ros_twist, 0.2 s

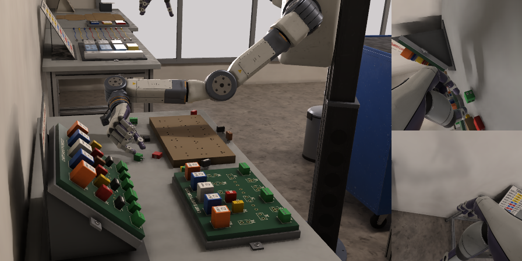R 614 -64 327, 0 0 -100, 100 0 0, 96, tips 15 -12 123, 21 106 124, 4 106 125, -13 107 122, -28 104 102. L 505 594 31, -79 30 -54, -35 -94 0, 15, tips 15 -26 124, 15 -68 125, 6 -44 74, -10 -40 66, -21 -39 59. Base. Camera 149 1815 554, 14 -93 -35, -99 -17 4

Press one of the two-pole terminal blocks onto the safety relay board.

right_twist: {linear: {x: 0.000, y: 0.000, z: 0.000}, angular: {x: 0.00, y: 0.00, z: 0.00}}
right_gripper: {position: 0.096}
right_thumb: {thumb_x: 0.000, thumb_y: 0.000, thumb_z: 0.000}
right_index: {index_x: 0.000, index_y: 0.000, index_z: 0.000}
right_middle: {middle_x: 0.000, middle_y: 0.000, middle_z: 0.000}
right_ring: {ring_x: 0.000, ring_y: 0.000, ring_z: 0.000}
right_little: {little_x: 0.000, little_y: 0.000, little_z: 0.000}
left_twist: {linear: {x: 0.002, y: -0.001, z: -0.036}, angular: {x: 0.00, y: -0.04, z: -0.07}}
left_gripper: {position: 0.015}
left_thumb: {thumb_x: 0.000, thumb_y: 0.000, thumb_z: 0.000}
left_index: {index_x: 0.000, index_y: 0.000, index_z: 0.000}
left_middle: {middle_x: 0.000, middle_y: 0.000, middle_z: 0.000}
left_ring: {ring_x: 0.000, ring_y: 0.000, ring_z: 0.000}
left_little: {little_x: 0.000, little_y: 0.000, little_z: 0.000}
cmd_vel: {linear: {x: 0.000, y: 0.000}, angular: {z: 0.00}}
